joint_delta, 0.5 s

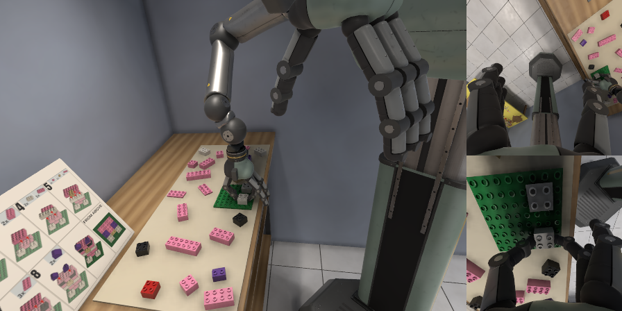R joints 22 75 -69 117 -53 -31 -12, 270 -367 35, -2 1 -100, -63 78 2, 24, tips 0 -21 144, 23 79 145, 0 21 146, -23 78 145. L joints 132 19 -110 114 -69 34 -86, 440 51 453, 0 0 -100, 0 -100 0, 126, tips 0 76 145, 23 -74 147, 0 -74 147, -23 -74 147. Torso joints 887. Base. Camera 673 204 555, -50 -73 -46, -79 60 -11

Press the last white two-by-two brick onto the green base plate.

R497495498492505500494486t500508497i500500500m500486496r500500500 L500498500497500502498500 T499 B500500500
